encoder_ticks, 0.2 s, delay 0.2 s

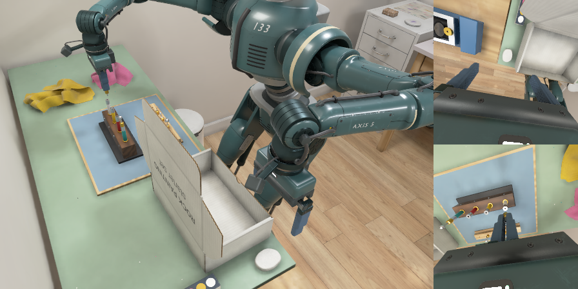R joints 97 48 -95 95 -85 90 -132, 491 -241 177, 0 0 -100, -3 -100 0, 5. L joints -2 104 9 105 106 -93 17, 366 461 249, 0 0 -100, 0 -100 0, 110. Torso joints 384. Base. Camera 699 762 801, -40 -63 -67, -85 52 2
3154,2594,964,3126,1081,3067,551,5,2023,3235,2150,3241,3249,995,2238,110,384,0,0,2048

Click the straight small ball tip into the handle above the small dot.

3151,2588,963,3116,1077,3064,547,0,2023,3235,2150,3241,3249,995,2238,110,384,0,0,2048
